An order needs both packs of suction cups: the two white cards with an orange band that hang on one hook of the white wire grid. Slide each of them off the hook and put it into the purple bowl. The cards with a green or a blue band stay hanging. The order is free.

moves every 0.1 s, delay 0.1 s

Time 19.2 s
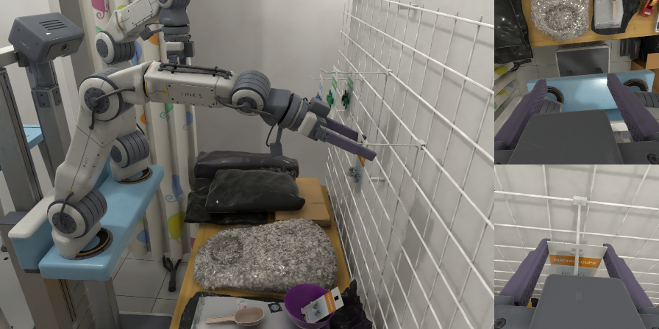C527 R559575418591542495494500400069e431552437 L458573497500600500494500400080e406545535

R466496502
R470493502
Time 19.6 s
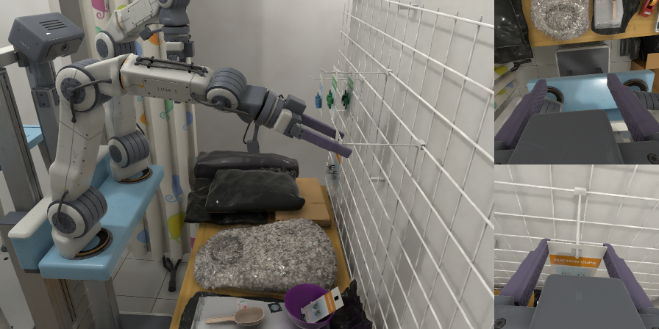C527 R549573419591542495494500400069e420548439 L458573497500600500494500400080e406545535

R460505505500500504500
R461520507500500508500
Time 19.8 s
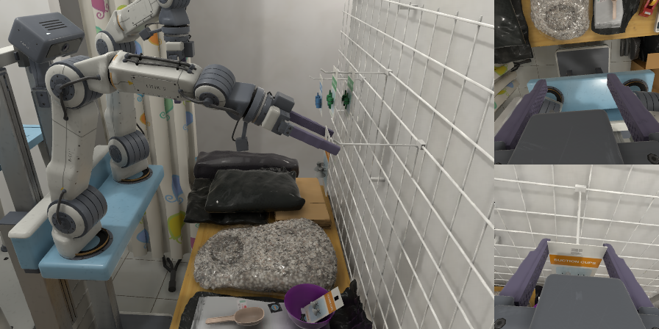C527 R543572419590542495494500400069e415547440 L458573497500600500494500400080e406545535

R470541509500499512500
R481558511501499516500
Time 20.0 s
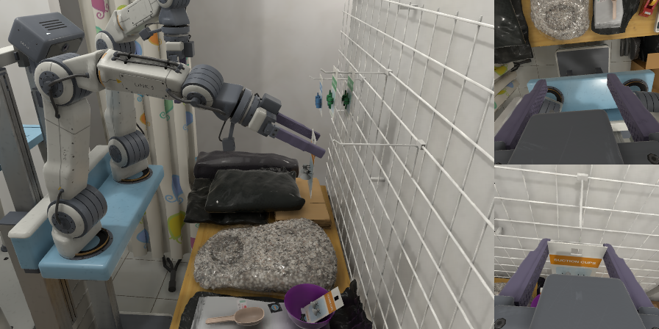C527 R536576420588546495494500400069e410546441 L458573497500600500494500400080e406545535

R490570512501498518500
R496576513501499519500
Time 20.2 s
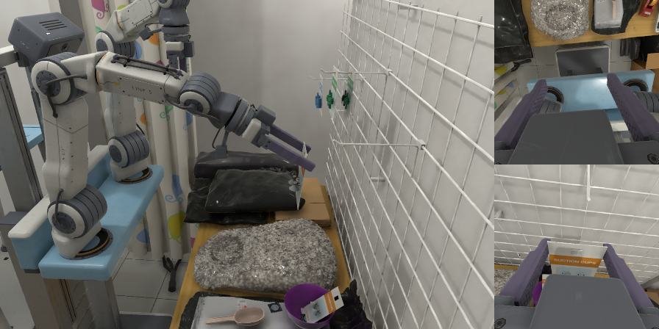C527 R533585422584554496495500400069e408545442 L458573497500600500494500400080e406545535

R499576513500499518500
R501577514500499518500
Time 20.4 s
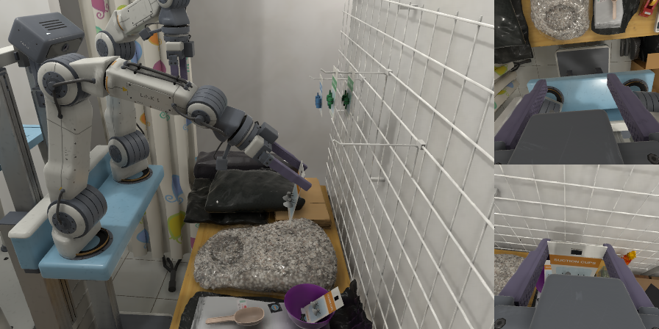C527 R533598424578563497496500400069e411546441 L458573497500600500494500400080e406545535

R503576514500498518500
R504575515501498518500
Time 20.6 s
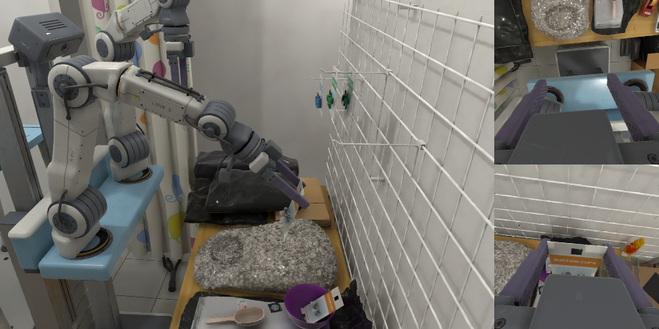C527 R533610426571570497497499400069e416547441 L458573497500600500494500400080e406545535

R506574516501499517500
R507573517501499517500
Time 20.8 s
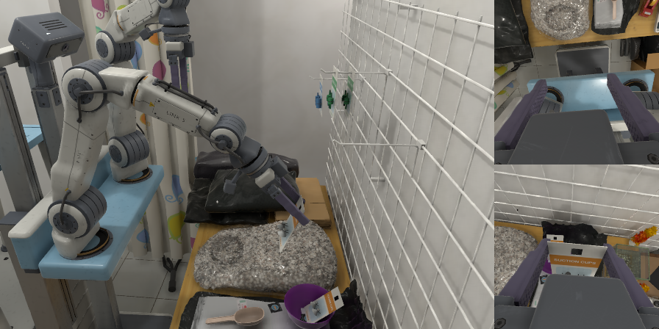C527 R534622429564577498498499400069e423549440 L458573497500600500494500400080e406545535

R509572517500499516500
R510571518500499516500
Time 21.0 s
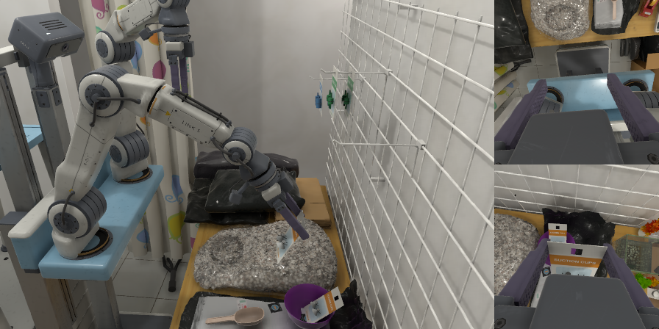C527 R535634431556583499498499400069e430551440 L458573497500600500494500400080e406545535

R512570518500499515500
R513570519501499515500
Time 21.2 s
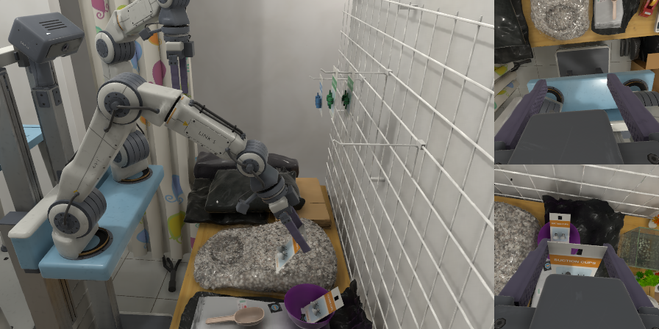C527 R537646434549587499499499400069e438556440 L458573497500600500494500400080e406545535

R515569519501499514500
R515568520501499514500
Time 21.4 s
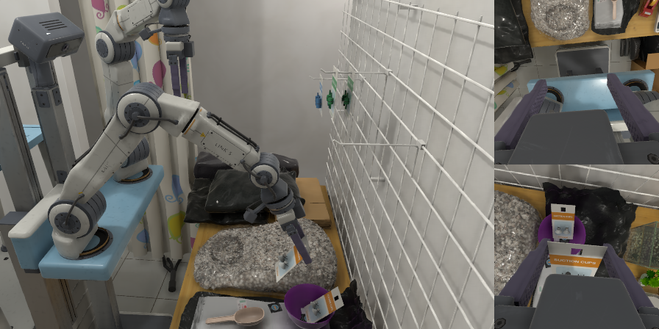C527 R539657437541591499500500400069e447561441 L458573497500600500494500400080e406545535

R516566520500499513500
R516562519500499512500
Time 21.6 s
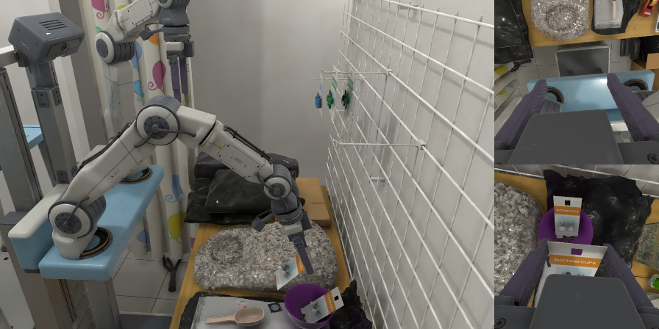C527 R542668440533594500500500400069e455568442 L458573497500600500494500400080e406545535

R513550515500499510500
R510536511501499507500
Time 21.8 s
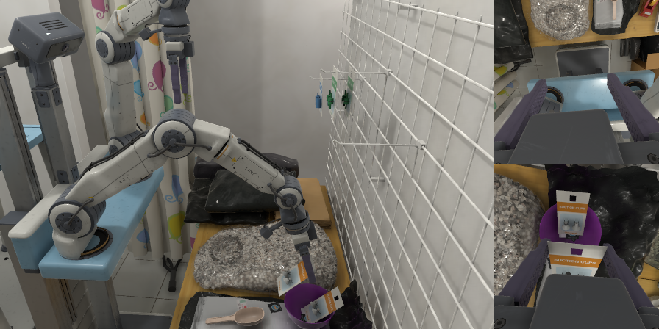C527 R544678444527596500501500400069e463577443 L458573497500600500494500400080e406545535

R505520507
hold
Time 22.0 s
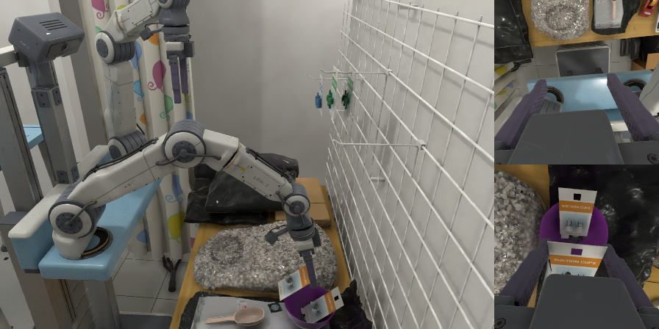C527 R546684445523597501501500400069e467583444 L458573497500600500494500400080e406545535

hold
hold
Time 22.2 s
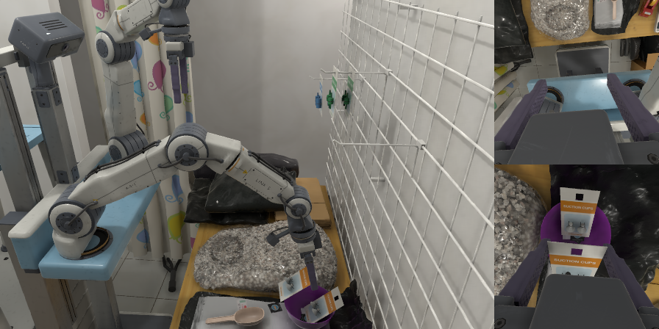C527 R546685446522598501501501400069e469585445 L458573497500600500494500400080e406545535

hold
R505503499
R510507499
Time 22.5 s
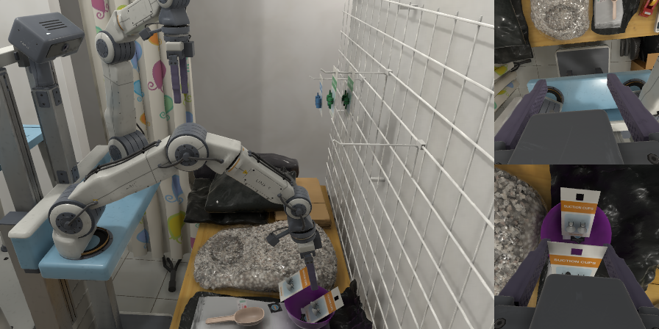C527 R546686446522597501501501400069e469585445 L458573497500600500494500400080e406545535

R520516500
R528524500
